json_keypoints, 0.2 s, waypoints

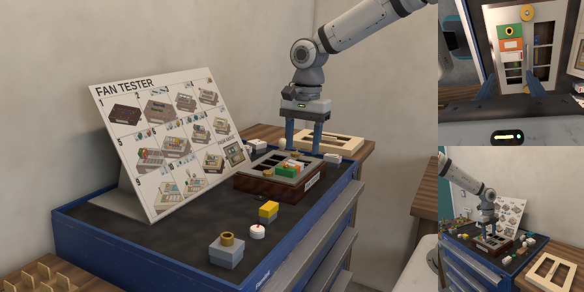R 452 -16 97, 1 0 -100, 100 8 1, 57. Camera 48 828 389, 59 -75 -30, -78 -62 1
{"arm": {"points": [451.3, -16.5, 216.5, 413.6, -19.1, 96.3, 490.2, -13.2, 96.7]}}

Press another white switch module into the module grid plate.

{"arm": {"points": [444.4, -79.2, 217.2, 406.1, -80.7, 97.2, 482.9, -76.8, 97.3]}}
